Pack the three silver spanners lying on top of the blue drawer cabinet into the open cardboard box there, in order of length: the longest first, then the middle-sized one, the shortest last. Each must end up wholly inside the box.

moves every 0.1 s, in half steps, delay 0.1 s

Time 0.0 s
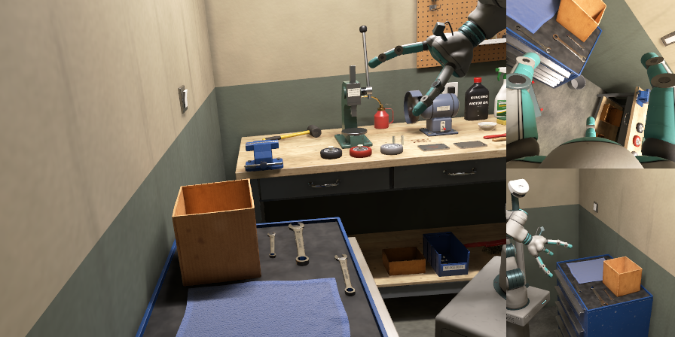C517 R588551532424564509497482598185t500394679i591553679m409553679e647530423

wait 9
R500500500503500499500t500501500i499500500m501500500
R494504500510498495500t500512500i490494500m510494500
R488510498518496489500
R482514498524494483500t500510499i491495499m509495499
R478516497529494480500t500507499i491495499m509495499
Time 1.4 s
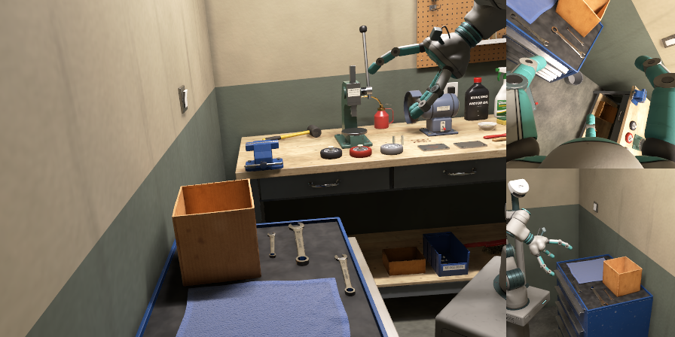C517 R586553532429569515492471595167t500407679i581547679m419547679e654532421

R476518497532492479500t500506500i490494500m510494500
R475518498532490479500t500506500i490494500m510494500
R473520498530488478500t500506500i489494500m511494500
R473522498530486478500t500507500i490494500m510494500
R467526498532482479500t500508500i490494500m510494500
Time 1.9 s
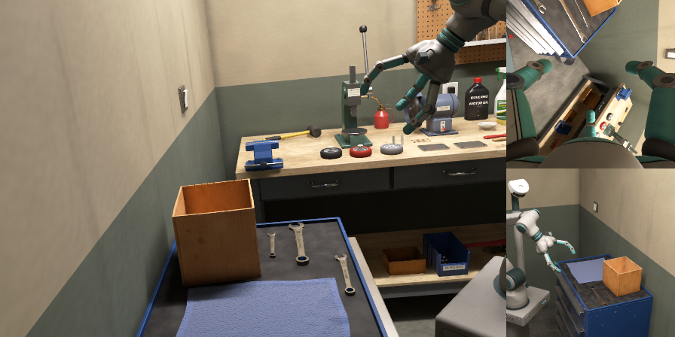C517 R579559532442576529473448581136t500417679i565538679m435538679e678537427

R459532495535476477500t500509500i490494500m510494500
R452538493537470476500t500509500i490494500m510494500
R446542493535464476500t500509500i490494500m510494500
R444544492533460477500t500509500i490494500m510494500
R442546492530458478500t500509500i490494500m510494500
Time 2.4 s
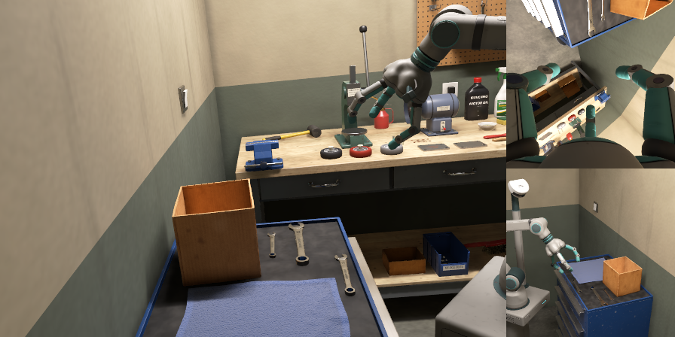C517 R565570531449577538438437547104t500431679i550529679m450529679e688536444

R442544492529458480500t500512500i490494500m510494500
R442546492526458483500t500512500i489494495m511494495
R444544492524456483500t500512500i489494490m511494490
R444546492524456483500t500512500i489494484m511494484
R442546492523456482500t500512495i496498492m504498492
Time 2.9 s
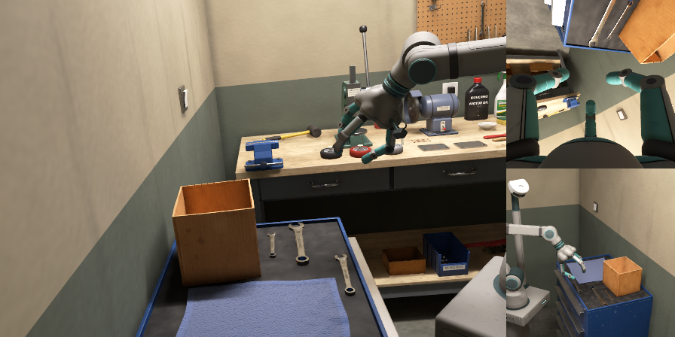C517 R551581529449577537418443504069t500447679i535520672m465520672e683532452

R442546490521456481500t500512490i497498493m503498493
R444544491519454479500t500511487i498499496m502499496
R444542491518454476500t500509489i499499499m501499499
R446542491515456473500t500507498i493496495m507496495
R448540492509458471500t500497503i499500499m501500499
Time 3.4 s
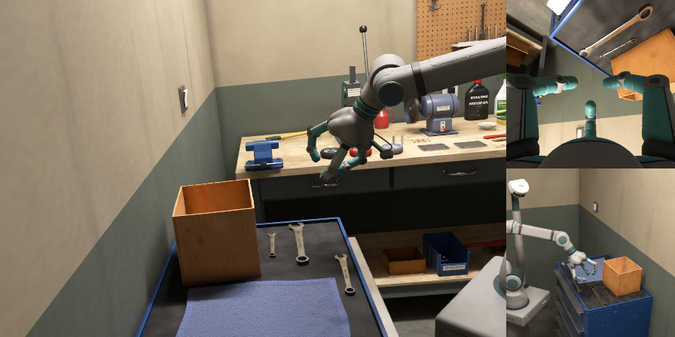C517 R535594526451582530416466458049t500466664i530517662m470517662e668525459

R452540491504458468500t500499499i500500499m500500499
R454536492501460465500t500503496i498499499m502499499
R459534491495462463500t500509495i490494494m510494494
R463532492489466461500t500501498i501501501m499501501
R466534495487468460500t500498498
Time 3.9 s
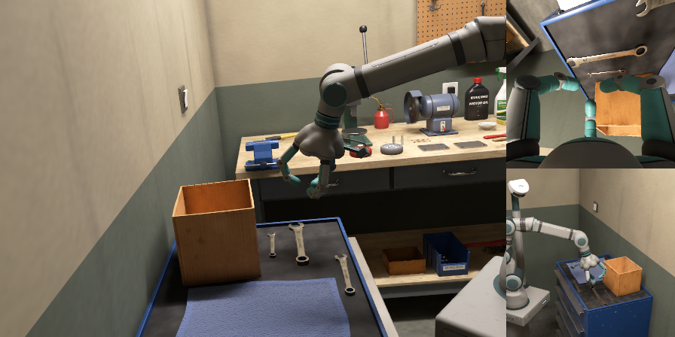C517 R523605523473595515432492428034t500471663i522513657m478513657e641519467

R468538496485470462500
R474538496485476468500
R484536499490486480500
R494526500495494490500i501500500m499500500
R498512499
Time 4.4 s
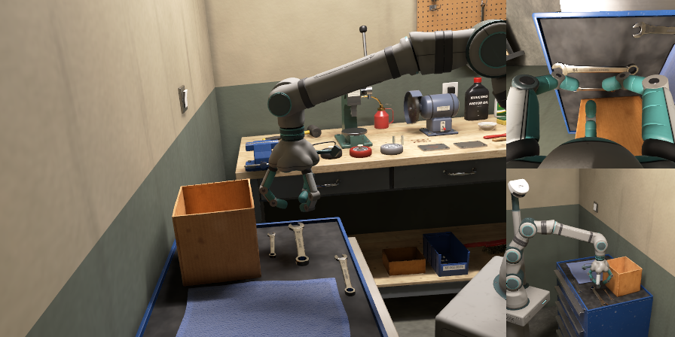C517 R517616521500600500448500415046t500467661i528517661m472517661e611524475

hold
hold
hold
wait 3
R502520501
R504544499
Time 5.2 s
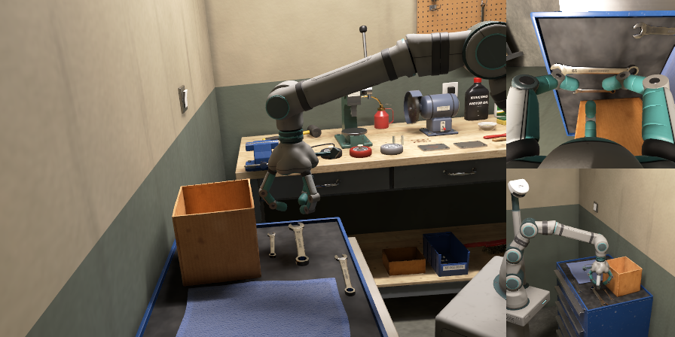C517 R517618521500600500448500415047t500467661i529517661m471517661e611524476

R505564497
R506572496
R506572496
R503560499
R502546501
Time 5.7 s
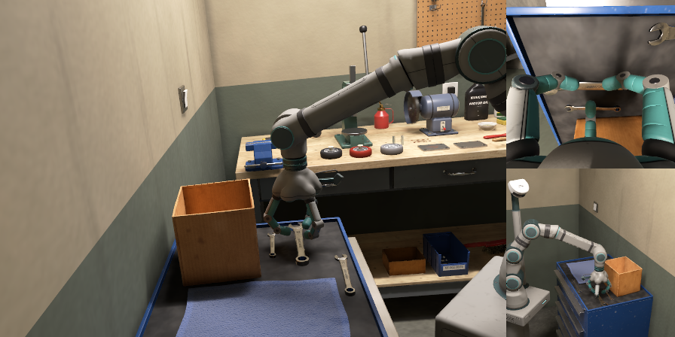C517 R518635521500600500448500415047t500467661i529517661m471517661e608526476

R502532501
R500514500
hold
hold
Rt500499501
hold
Rm499500501
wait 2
R502504501i500501501
R502502501t500503501i496498501m503498501
hold
Rt500503500i496498500m504497500
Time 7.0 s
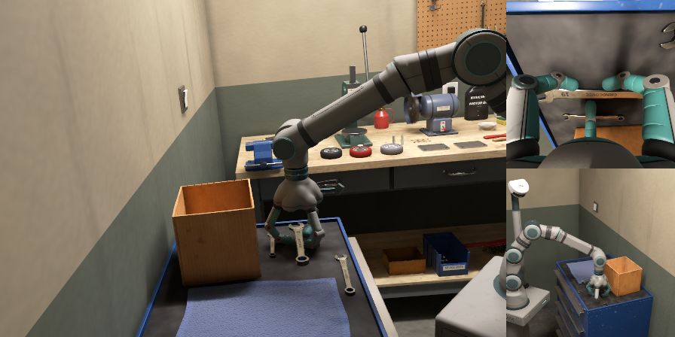C517 R518639521500600500448500415043t500469661i527516661m473516661e607527477

Rt500506500i495497500m504497500
R501502498m504497500
Rt500505500i496498500m504498500
Rt500504500i496498500m504498500
Rt500504500i496498500m501500500
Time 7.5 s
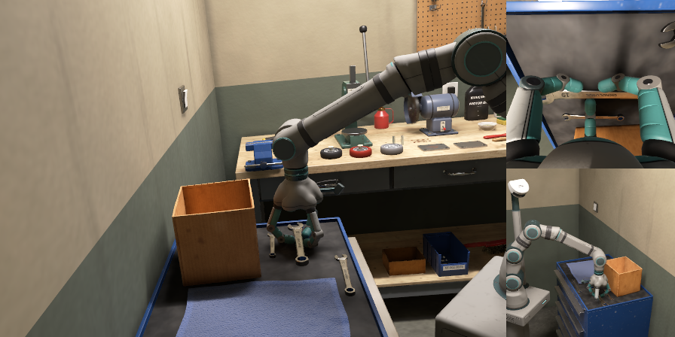C517 R518639521500600500448500415030t500475661i522512661m478512661e607527477

Rt500504500i496498500
Rt500504500i496498500
Rt500504500i496498500
Rt500505500i495498500
Rt500505500i495497500
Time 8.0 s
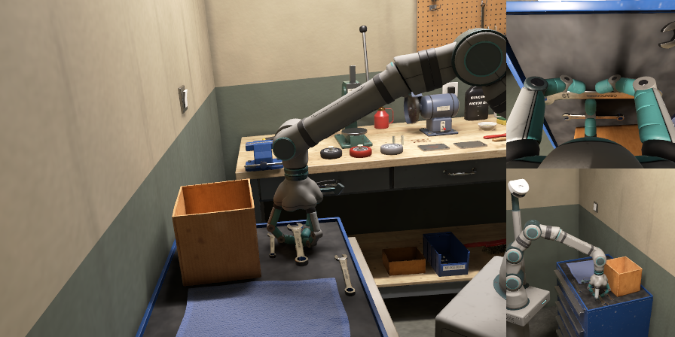C517 R518639521500600500448500415024t500480661i517510661m478513661e607527477

Rt500505500i495497500
Rt500505499i495497499m501499499
Rt500506499i495498499
Ri495498499m501499499
Rt500505500i495498500
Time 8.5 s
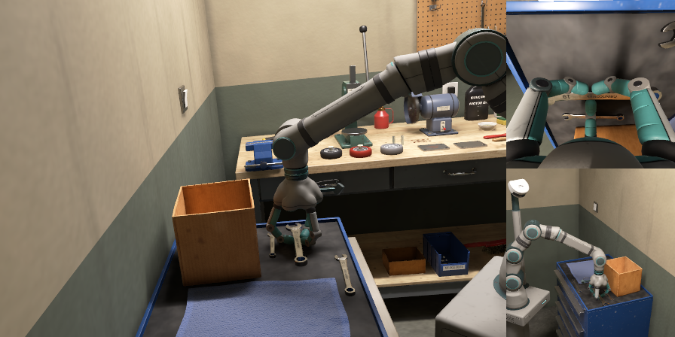C517 R518639521500600500448500415016t500487661i511506661m476514661e607527477

Rt500500499i495498500m501499500
Rt500501499i499500499m502498499
Rt500503497i496499496m506496496
hold
hold
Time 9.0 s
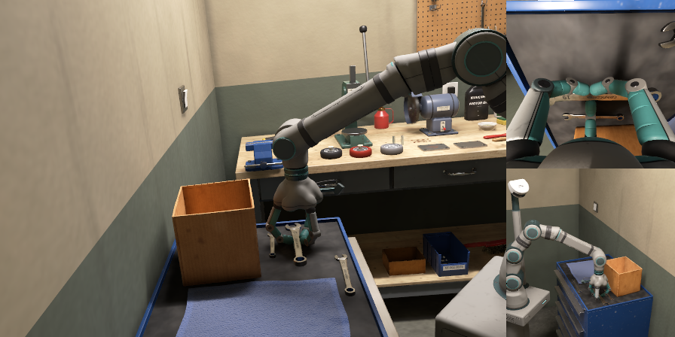C517 R518639521500600500448500415014t500489661i509504660m475515661e607527477

hold
R502496501
R502486501
R500472500501502503500
R501456498502504507500
R501440496507510519500
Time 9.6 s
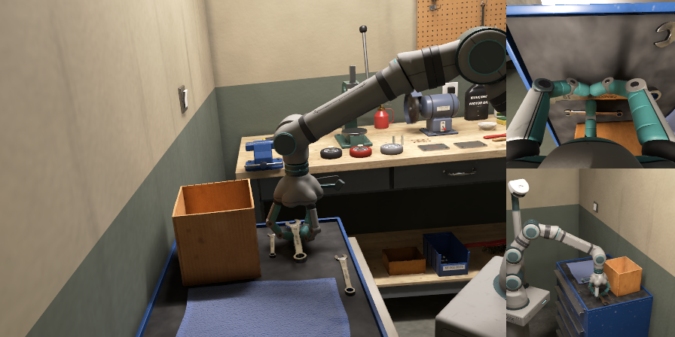C517 R518634520498600501447499415013t500489660i509504660m476514661e610526476

R502432494510518535500
R502430494511526544500
R502436492509530549500
R501436490503534551500
R501436490496536551500
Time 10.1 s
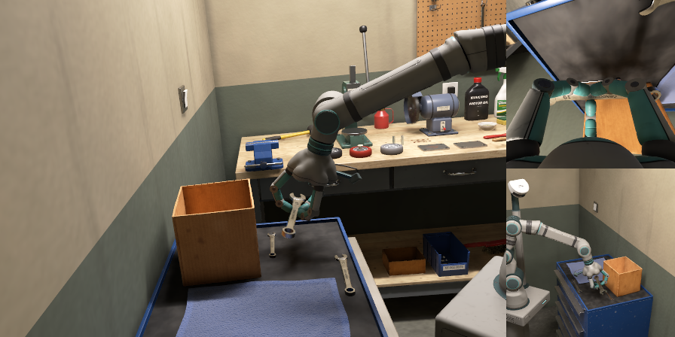C517 R517616519460590514431480431013t500489660i509504660m476514661e639520467

R495432490487540546500
R489432488478542543500
R477434486472544535500
R465440485466546527500
R453448483462546521500
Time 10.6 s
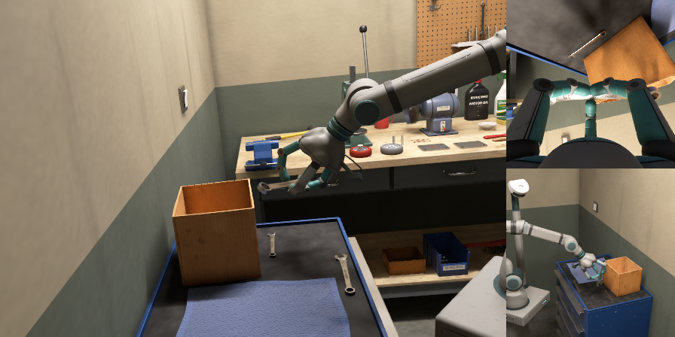C517 R512599516437575520424445466013t500489660i509504660m476514661e654522464

R447454483461546517500
R442460484460546514500
R441460481456546511500
R441462481453546508500
R441464481455544504500
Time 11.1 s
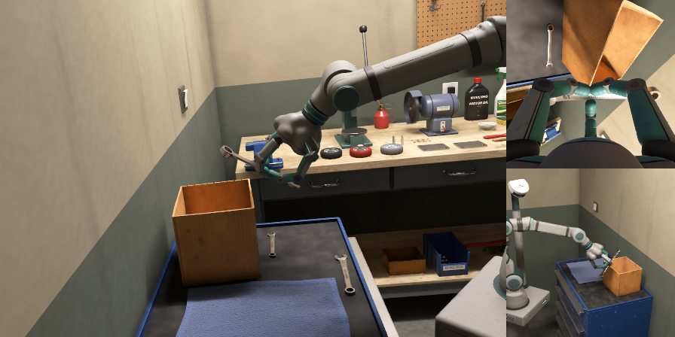C517 R497587511436574519430433526013t500489660i509504660m476514661e646520466

R442466484454544498500
R444468484452544491500
R449476484455540483500
R452484485460534481500
R456490488467530479500
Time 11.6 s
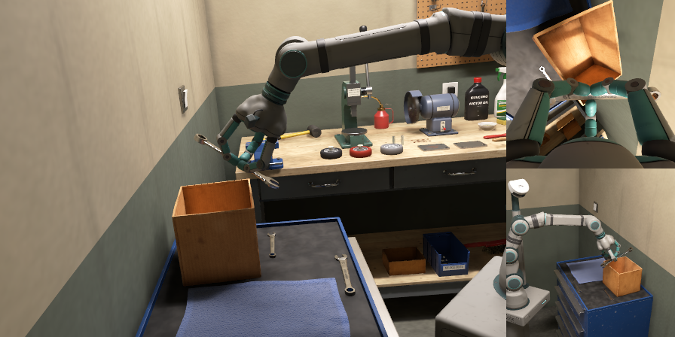C517 R481579506451587508450465579013t500489660i509504660m476514661e618521470

R459496491471528478500
R463500492473524479500
R464502493476522478500
R466508493479520479500
R470512495483516480500
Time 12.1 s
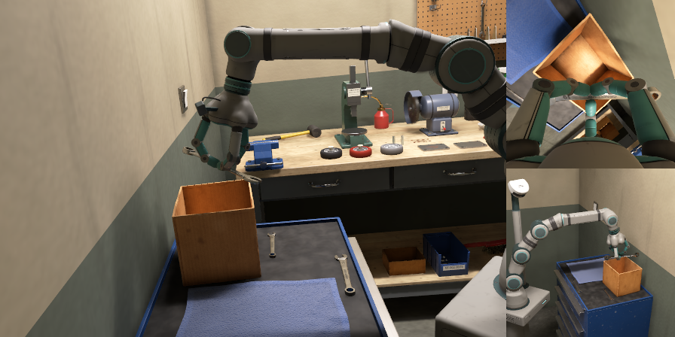C517 R472579503470595496465493593013t500489660i509504660m476514661e596529473

R472512495483516480500e412572518
R478518495487514483500
R484526497492508487500
R490516499496504494500
hold
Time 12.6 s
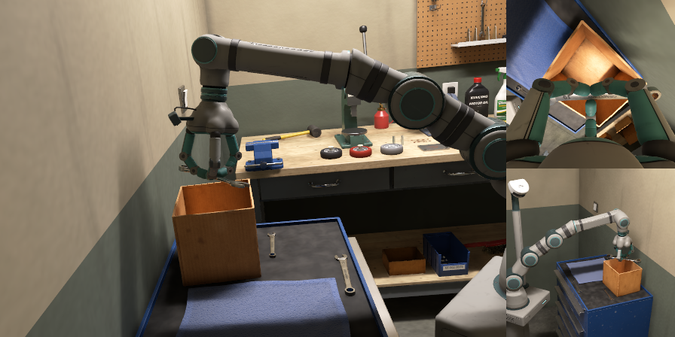C517 R466585502484598487477509597013t500489660i509504660m476514661e575545478

hold
hold
hold
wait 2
R503518499496500499500
R505538497490500497500
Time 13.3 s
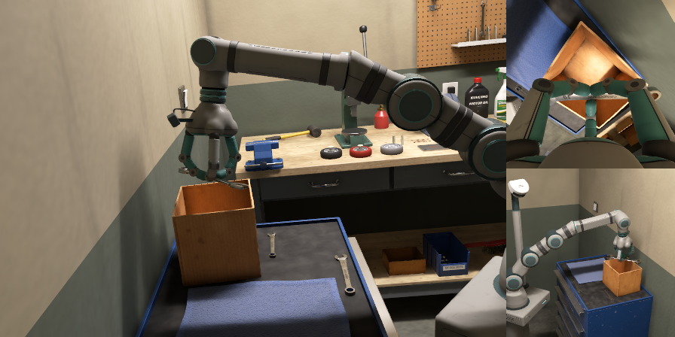C517 R466586501484598486477510597013t500489660i509504660m476514661e575546478

R503556499
R501564498
R503566499
R502562501500500500500
R500562500
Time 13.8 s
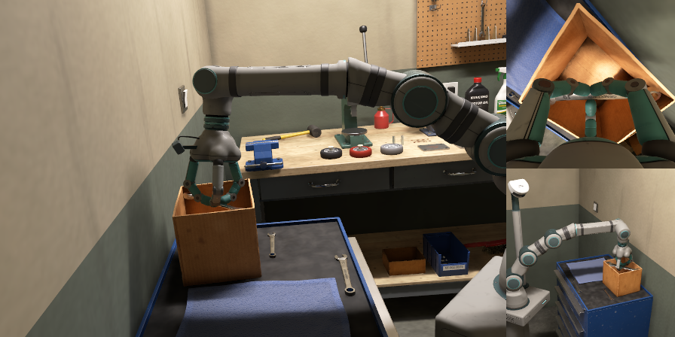C517 R467603501485597482477514596013t500489660i509504660m476514661e577545478

R500562500
R500560500
R500562500
R502562501
R502558501
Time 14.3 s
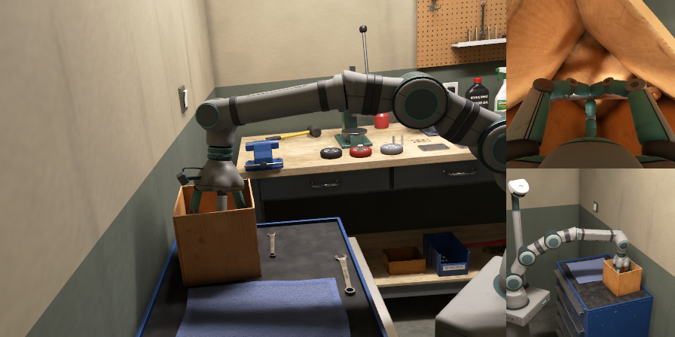C517 R467622501485597482477514596013t500489660i509504660m476514661e578546478

R499552502
R500546500
R500536500
R500526500
R502512501
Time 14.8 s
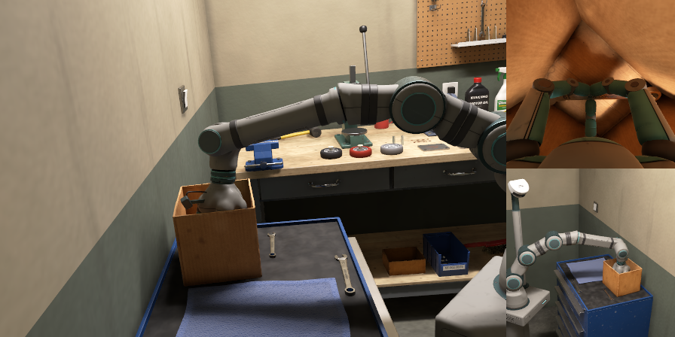C517 R467635501485597482477514596013t500489660i509504660m476514661e576548479

hold
R500496500
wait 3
Rt500501499i498500498m504497497
Rt500493501i506505500m502498499
Rt500485501i514509500m500500499
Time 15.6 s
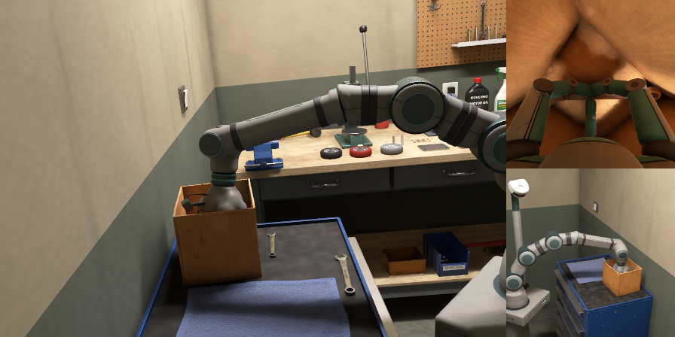C517 R467635501485597482477514596013t500489660i509504660m476514661e577548479

Rt500484502i516510501m498501500
R500500500t500487500i513508501
Rt500494500i506504501
hold
hold
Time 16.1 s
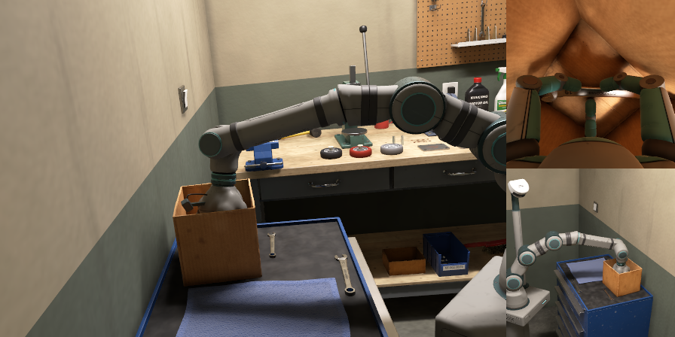C517 R467635501485597482477514596040t500471661i526515661m474515661e577548479

hold
hold
R502476501
R501448503500498500500t500495500i505503502m495503502
R499416508503492505500t500491510i511507516m489506516
R503400511506484508500t500482517i514508515m487508515
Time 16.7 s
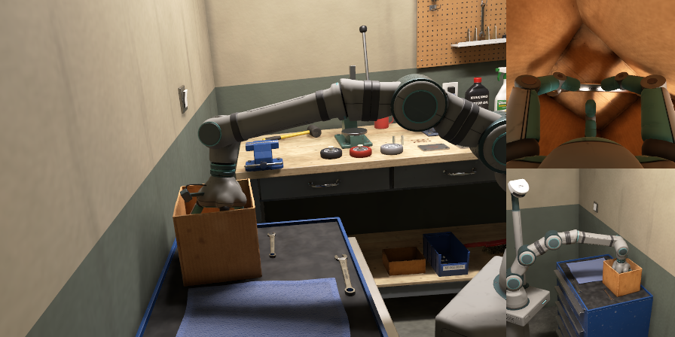C517 R467624502484597483474513596051t500466664i530518666m469518666e578545478

R505384512515474519500t500485515i510506511m490505511
R505388510522468528500i507504505m493504505
R505402504529474534500
R506424496530482537500e593430471
R516436488526488538500t500499500e603430472
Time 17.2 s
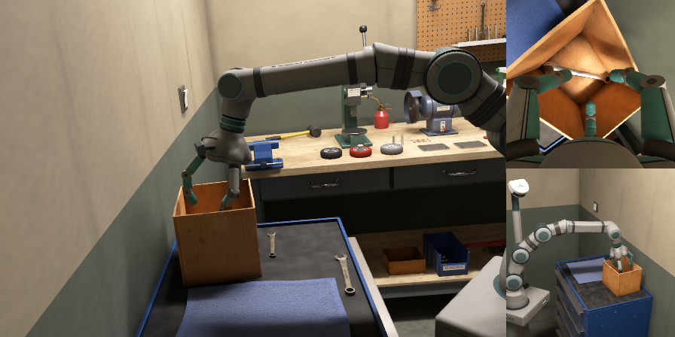C517 R467598504464593495454486588079t500451679i543525679m457525679e592534475

R537448482519498533500e615440476
R548454480513504531500e619452477
R560462475508506528500
R579472469500508519500
R596484463496506511500
